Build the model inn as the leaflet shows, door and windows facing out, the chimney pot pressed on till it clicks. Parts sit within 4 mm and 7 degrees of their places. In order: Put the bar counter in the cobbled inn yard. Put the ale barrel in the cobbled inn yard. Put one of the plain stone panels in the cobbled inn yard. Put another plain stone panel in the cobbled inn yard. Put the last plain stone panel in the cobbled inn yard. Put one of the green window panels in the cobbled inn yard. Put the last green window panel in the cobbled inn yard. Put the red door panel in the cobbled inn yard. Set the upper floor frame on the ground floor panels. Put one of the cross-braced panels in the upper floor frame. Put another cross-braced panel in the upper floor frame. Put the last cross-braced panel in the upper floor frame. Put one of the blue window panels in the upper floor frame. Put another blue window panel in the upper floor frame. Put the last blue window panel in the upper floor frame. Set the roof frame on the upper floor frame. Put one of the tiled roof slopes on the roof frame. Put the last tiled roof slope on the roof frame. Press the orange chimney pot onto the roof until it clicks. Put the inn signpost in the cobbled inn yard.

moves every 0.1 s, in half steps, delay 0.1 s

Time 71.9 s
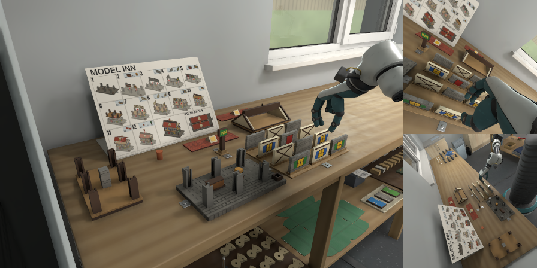C523 R589573433498600503460497592029t514525625i524569626m506569625r490540566l479539560e680519394

R475518520498488498500
R464526530498482498500
R462526533498480498500
R466524528498482498500
R475522520498488498500
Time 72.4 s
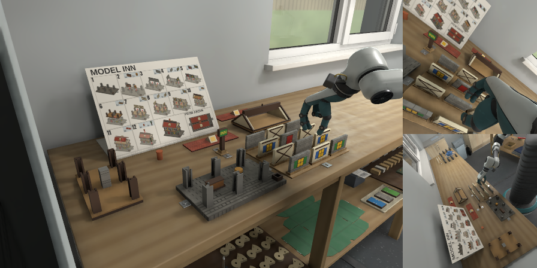C523 R582579439500600501448499586029t514525625i524569626m506569625r490540566l479539560e672524393

R483532515500492500500
R487542509500494500500
R492546503500496500500
R496538500
R500524498
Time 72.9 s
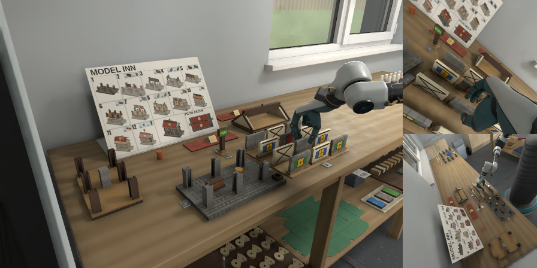C523 R579590442500600500444500583029t514525625i524569626m506569625r490540566l479539560e666530388

R500508498
hold
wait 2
Rt501506500i500494500m500496501
hold
Ri500493500m500495500
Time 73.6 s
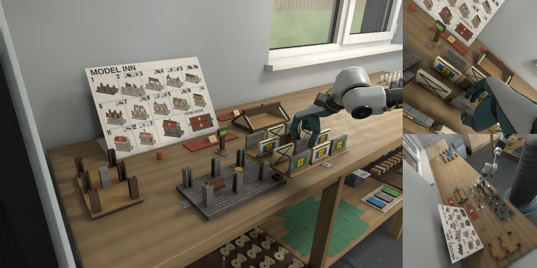C523 R579591441500600500444500583024t515527625i524566626m506567626r490540566l479539560e666531387

Rt500505500i500493500m500494500
Rt500504500i500493500m500494500
Rt500504500i500493500m500495500
Rt500505500i500493500m500494500
Rt500505500i500493500m500494500
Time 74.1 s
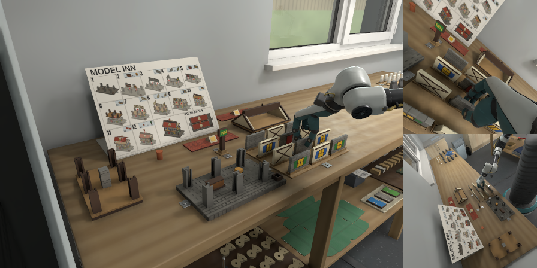C523 R579591441500600500444500583008t515534625i524556626m506559626r490540566l479539560e666531387

Rt499500500i499498499m500494500
Rt500503499i499495498m500499499
Rt500509497i498494498m500498498r500500499l500500499
Rt501513496m500498498r500500497l500500497
R498494498l501500497
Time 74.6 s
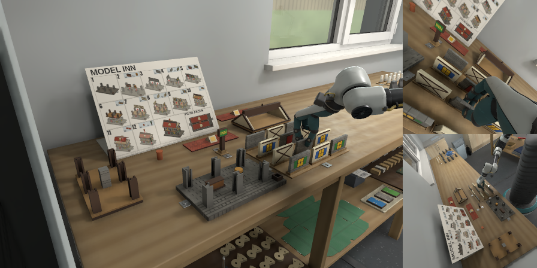C523 R579591441500600500444500583004t515535625i524554626m506555625r490540565l479539559e666531387

R498476498t501510497i498494498r500500497
R498454498i498493497r500500497l501501497
R492424495
R481406489i499494498m500496498r500500497
R452410477498500502500r500500497l500500498
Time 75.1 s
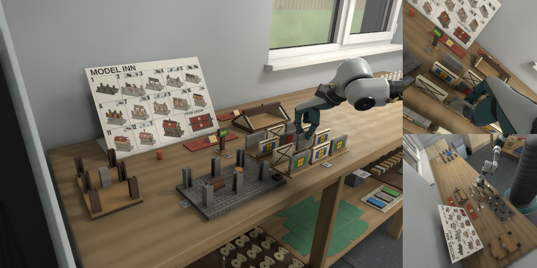C523 R578578441500600500444500583004t515536624i524554626m506555626r490540561l479540555e668525394

R424432463
R405458453498500504500
R395474447r500501499l500501499
R394482444498500504500
R394482444
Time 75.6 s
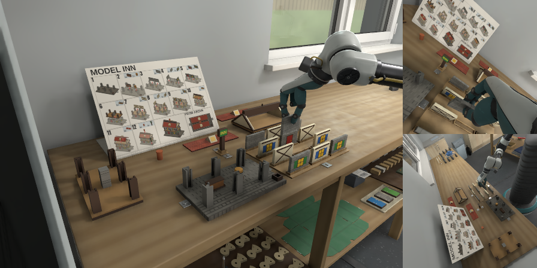C523 R558568431498600499445500583004t515536624i524553626m506555626r491541558l479540553e644538380

R397484449498498504500r499501499l500501499
R397484449498500504500
R399482449498500504500
R398482445498500506500
R397482447
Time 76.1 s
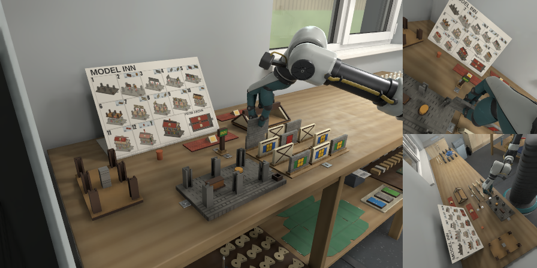C523 R533564418495600496444500583004t515536624i524553626m506555626r490542557l478542552e616539364

R399482447498500504500
R399484447498500504500
R401492447498500506500
R413516454t503509497r500501499
R432540463500500504500
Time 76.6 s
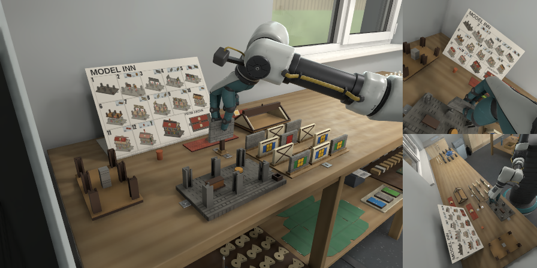C523 R505563404491599494444500583004t515536624i524553626m506555625r490542557l478542552e595530354

R461554477
R485548489
R498528496
R502510498
hold
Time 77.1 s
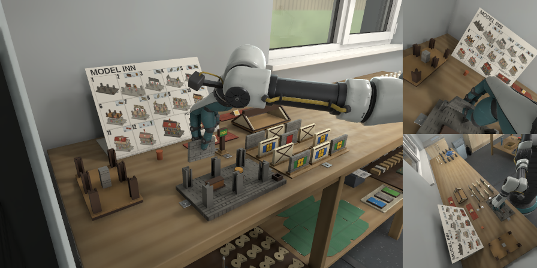C523 R500573402490599494444500583004t516535624i524553626m506555625r490542556l478542551e593528352

hold
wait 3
R504496496
hold
hold
hold
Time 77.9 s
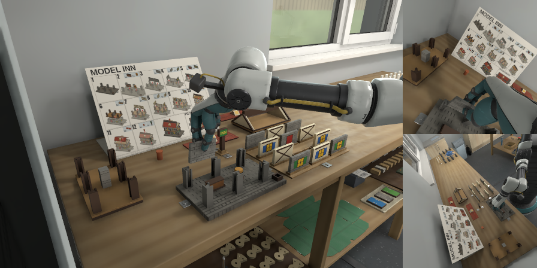C523 R500573401490599494444500583004t516535624i524553626m506555625r490542556l478542551e593529352

R500496498500504502500
R500498498500508504500
R502500498500510506500
R502504498502508506500
R502510498502506504500
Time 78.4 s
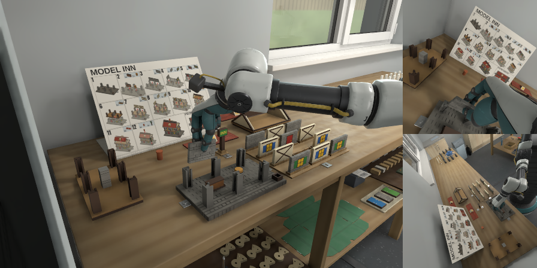C523 R500573402486599494449498586004t516535624i524553626m506555625r490542556l478542551e594529352

R502518498
R504512500502500498500
R504504502504500494500
R502500500507500490500
R498502494509500487500
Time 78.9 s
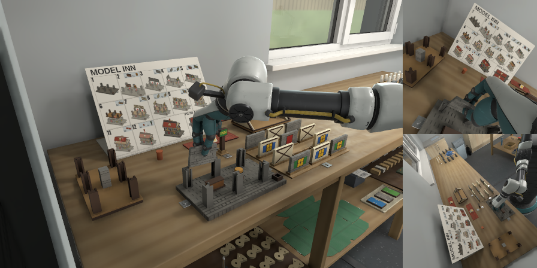C523 R500577402490599498450497586004t516535624i524553626m506555625r490542556l478542551e593529351

R495504492509500489500
R494504494507500490500
R498504496
hold
hold
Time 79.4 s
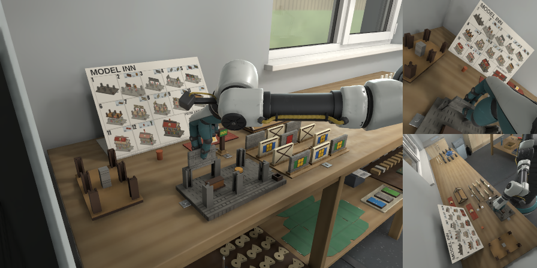C523 R500578402496600501449497586004t516535624i524553626m506555625r490542556l478542551e590526351

hold
R500508496
R500520494502498500500
R500532496
R500534496
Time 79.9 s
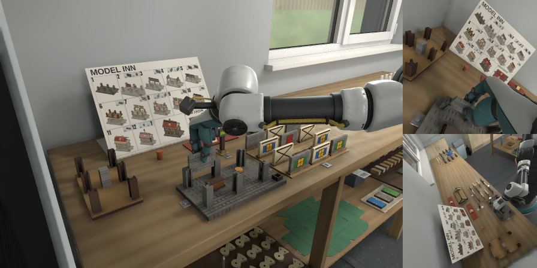C523 R500583401496600502449496586004t516535624i524554626m506555625r490542556l478542551e589526351

R500532498
R502524498
R502516498
R500510498
R500504498
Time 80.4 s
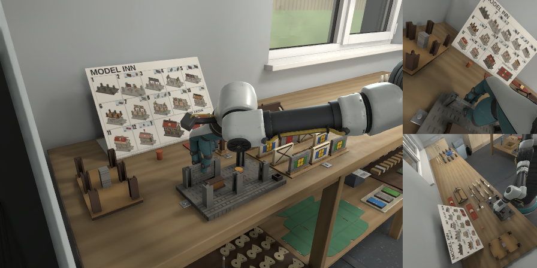C523 R500589401496600502449496586004t516535624i524554626m506555625r490542556l478542551e588525352

hold
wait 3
Rt501505499i499497499m500498499
Rt500499500i500499500m500499500
R502496498t500498500i500502500m500502500
Rt500496500i500504500m500505500
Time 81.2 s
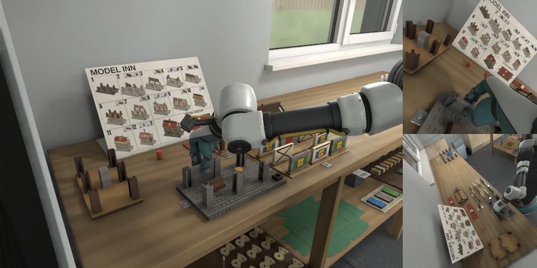C523 R499589401496600502449496586006t515534625i525554627m507556626r490542556l478542551e588525352

Rt500493500i500515500m500509500r500499502l500499501
Rt500494500i499511499m500507500r500499504l500498504
Rt500499500i499506499l500499503
Rr500499506l501498503
Ri500498500r500499505l501499504
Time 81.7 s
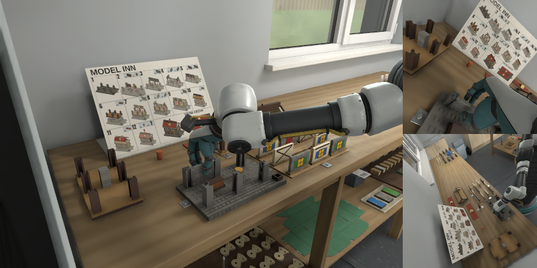C523 R500589401496600502449496586021t515528624i524565626m507564625r490541560l478540555e588525352

Rr500499505l501499504
Rr500500502
Rr500500501
R500484496l500500501
R500464496
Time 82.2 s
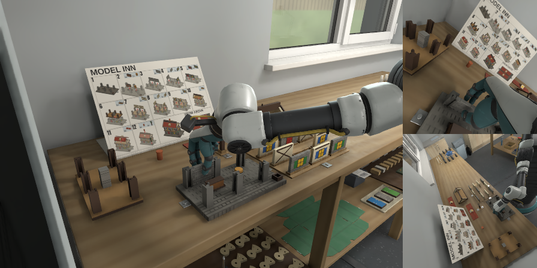C523 R500589401496600502449496586019t515530625i524564626m507564625r490540566l479539559e588525352

R508438503
R519416513
R540420533
R562442554
R581474570500498498500
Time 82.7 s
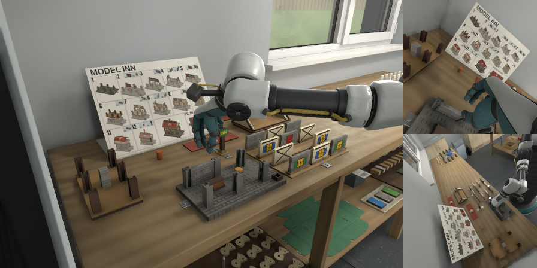C523 R508572409495600502449496586019t515530625i524564626m507564625r490540566l479539559e595530353

R587488576
R587496578500498498500
R587498576
R587498576498498498500
R589498576
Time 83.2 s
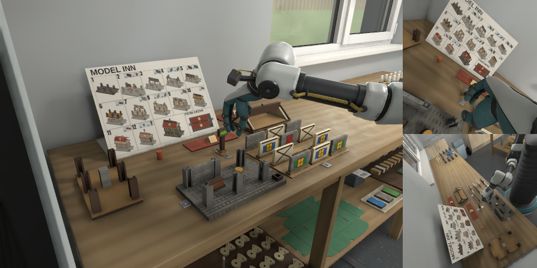C523 R530572429497600501447497585019t515530625i524564626m507564625r490540566l479539559e612537368

R587498576
R587498576500498498500
R587498576
R587498578
R587498576500500498500
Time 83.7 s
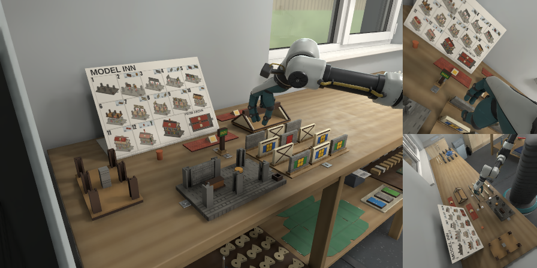C523 R549573447498600501446498584019t515530625i524564626m507564625r490540566l479539559e633534386

R587498576
R587498576500498498500
R587498576
R587500576
R585504574500498500500
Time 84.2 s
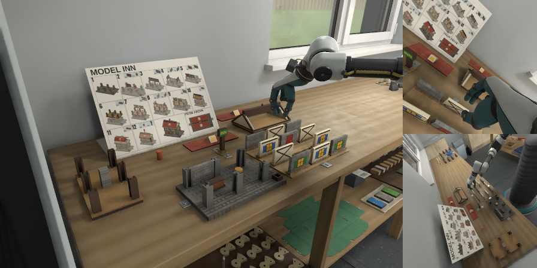C523 R570573466499600501445499584019t515530625i524564626m507564625r490540566l479539559e653522402

R574516565498498498500
R558534552
R538552535
R521558518
R508556505
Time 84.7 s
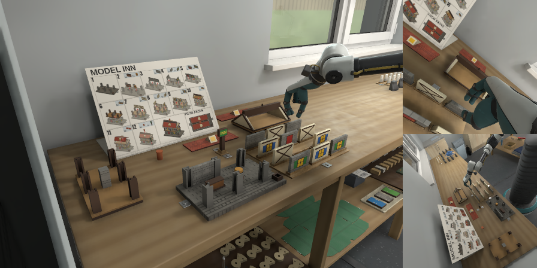C523 R583585479500600500444500583019t515530625i524564626m507564625r490540566l479539559e656518405

R502550498
R500534496
R500516496
hold
hold
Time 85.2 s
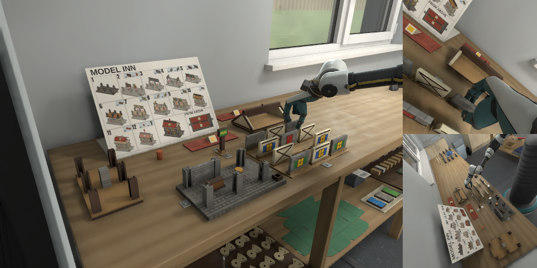C523 R583591479500600500444500583019t515530625i524564626m507564625r490540566l479539559e652522402

R498496498
hold
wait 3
Rt500505500i500494500m500495500
hold
Rt500505500i500493500m500495500
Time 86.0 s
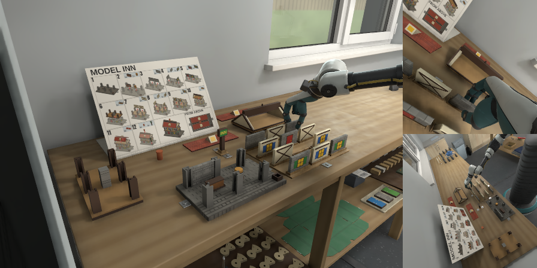C523 R583591479500600500444500583014t515532625i524561626m507562625r490540566l479539559e652522402

Rt500505500i500493500m500495500
Rt500505500i500493500m500495500
Rt499500500i500498499m500495500
hold
Rt500508498i499494498m500498499
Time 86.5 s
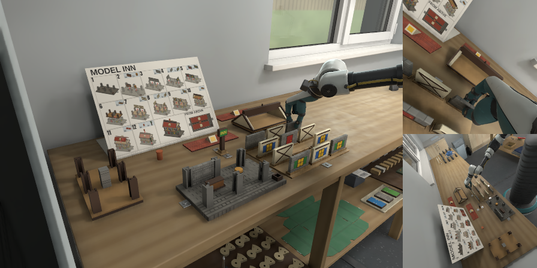C523 R583591479500600500444500583006t515534625i524555626m507555626r490540566l479539559e652522402

Rt501513496i499493498m499498498r500500497l501501498
hold
R500484498m499497498r500500497l501500497
R500462498t501510497r500500497l500500498
R500428498l500500498
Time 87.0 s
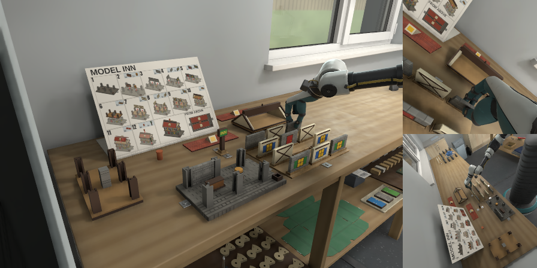C523 R583588479500600500444500583004t515536625i525554626m506556625r490540562l479539556e653521403

R498398496r500500497l500500498
R483390479
R459402455502500498500m500496498r500501497l500501498
R435430433502500496500
R419460420502500496500
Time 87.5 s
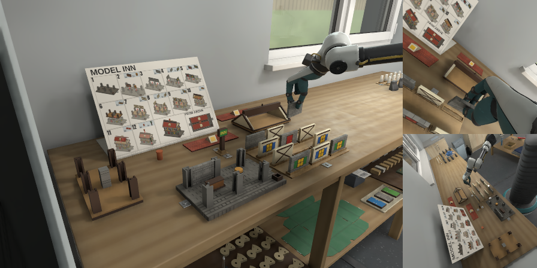C523 R577567472501600502444499583004t515536625i525554626m506556625r490541558l478540553e660512409

R412480412500500496500r500501499l500501498
R408488409502500496500
R410488411502500496500
R410490409502500496500t502510497r499501499
R412490412502500496500
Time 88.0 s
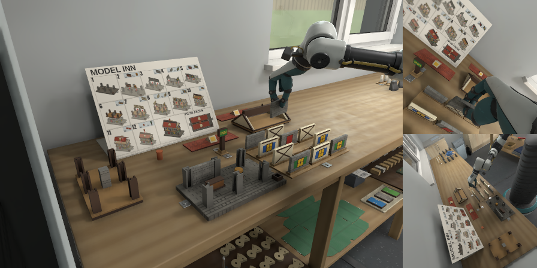C523 R555563450504600503445500583004t515536625i525554626m506556625r490542557l478541552e637531392

R412490410502498494500
R410488409
R410490409502500496500
R412490410504500496500
R414490410504500496500
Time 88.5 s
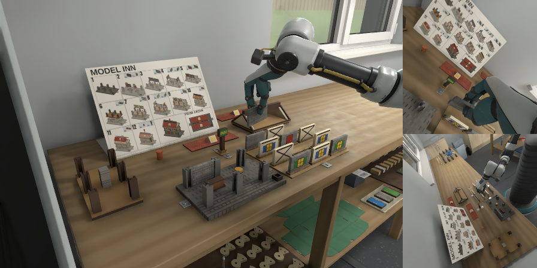C523 R533561429508600505444500583004t515536625i525554626m506556625r490542557l478541551e612536370

R420506416502500496500
R429532427502500498500
R450554446502500498500
R474558470
R493542489
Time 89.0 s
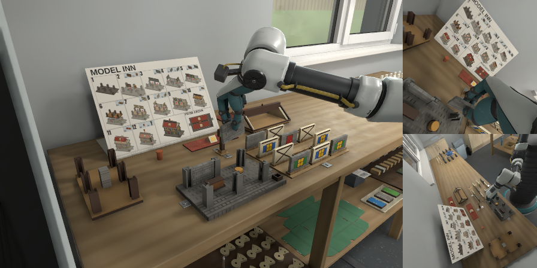C523 R518570413510599507444500583004t515536625i525554626m506556625r490542557l478541551e599533356

R502520496
hold
hold
hold
R500498498500504502500
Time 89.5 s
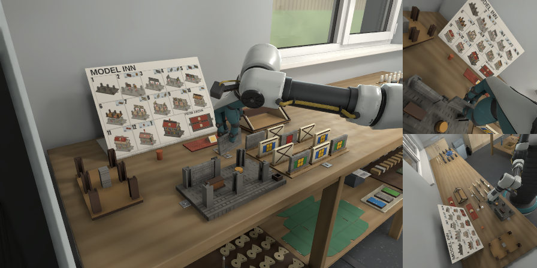C523 R518573413510599507444500583004t515536625i525554626m506556625r490542557l478541551e600533356

R498500500498508502500t503510497i497493498
R498502502498510502500
R498504502498510502500
R500512500
R500516498500502502500
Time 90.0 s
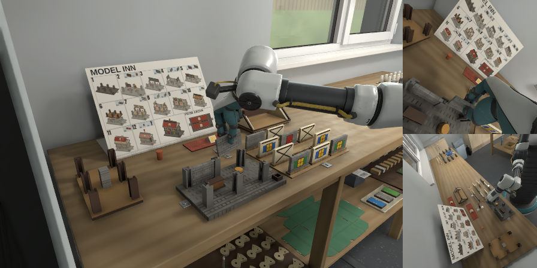C523 R517575413509599505450500587004t515536625i524554626m506556625r490542557l478541551e598532356

R500512496498500504500
R500504496496500506500
R502500498493500510500
R504502500493500514500
R508504501493500514500
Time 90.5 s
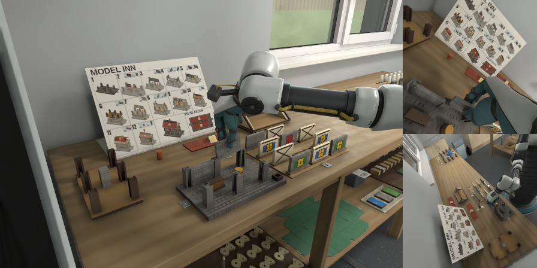C523 R517577413503600501450501587004t515536625i524554626m506555625r490542557l478541551e601533357

R508506501493500510500
hold
hold
hold
hold
hold
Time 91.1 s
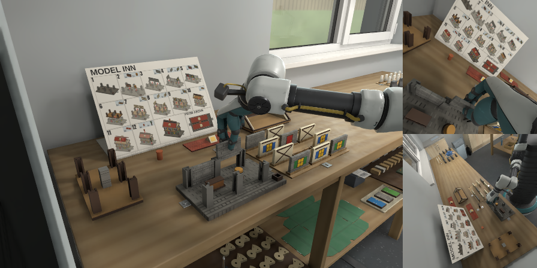C523 R518579414499600498450501587004t515536625i524554626m506555625r490542557l478541551e603535358

R502508498500500506500
R504520498497498510500
R506532498
R504534498
R502532498
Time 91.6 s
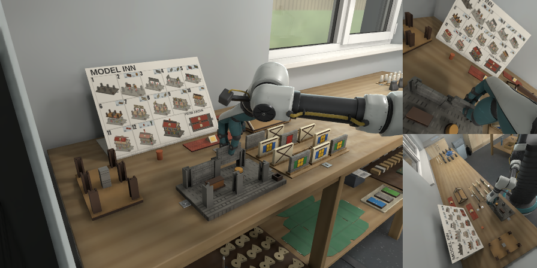C523 R518585414494600496449500586004t515536625i524554626m506555625r490542557l478541551e606536358

R500524498
R500516498
R502510498
R502504498
Rt502510497
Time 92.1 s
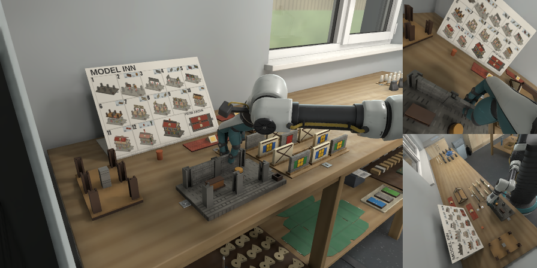C523 R518589414494600496449500586004t515536625i524554626m506555625r490542557l478541551e605536358

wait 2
Rt501505499i500497499m500498500
Rt501500500i500500501m500499500
Rt500498500i500502500m500502500
Rt500496500i500504500m500504500
Rt500492499i500514499m500509499r500500502l500500502
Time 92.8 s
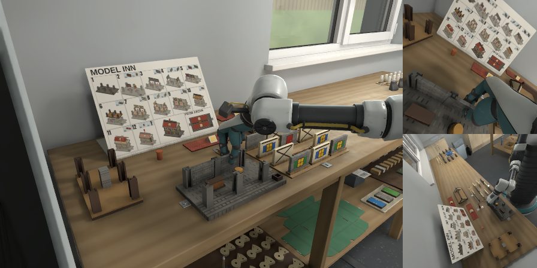C523 R518589414494600496449500586009t515533625i524555627m506558625r490542557l478541551e605536358

Ri501516499m500507500r500499504l500499504
Rt500498500i500510497m500504500l500499503
Rt500501500i500501498r501497504l501498504
Ri500497500r501498504
Ri500497500l501499504
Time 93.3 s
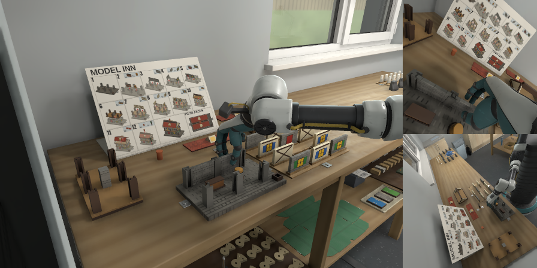C523 R518589414495600496449500586021t515529624i524566625m506564625r491539563l479539557e605536358

Rr500500502l500500502
Ri500499500r500500502l500500502
R500484498r499501501
R500462498r500501501
R508444503r500501501
R523438510502504500500
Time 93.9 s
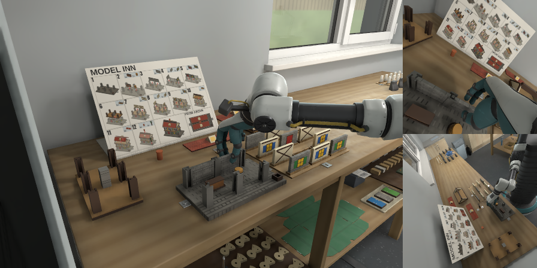C523 R518584414494600496449500586020t515529624i524564625m506564625r490540566l478539559e606536358

R535450514502506498500
R537470515502506498500
R543490519500508496500
R560498528502510496500
R568500533502512494500
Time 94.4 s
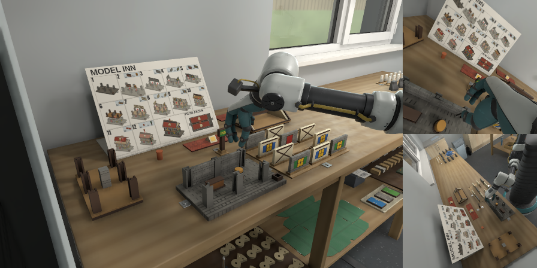C523 R529578419496600498455500589020t515529624i524564625m506564625r490540566l478539560e613539362

R562500528502510496500
R543500517502508498500
R522498508
R506498498500502498500
hold
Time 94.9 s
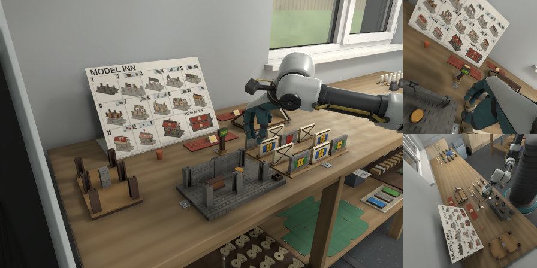C523 R538578424498600500460499592020t515529624i524564625m506564625r490540566l478539560e620540364

R498496498
hold
B499495503
B498487507
B497478513
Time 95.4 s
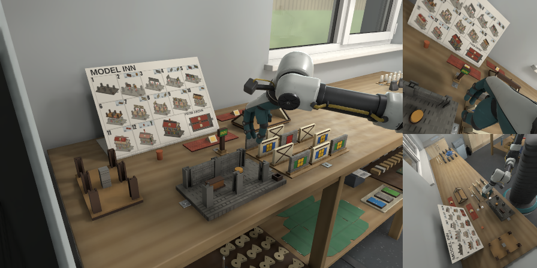C523 R537578424499600500459500591020t515529624i524564625m506564625r490540566l478539560e620540367

B497470517
B496462521
B496457524
B495455525
B495455526
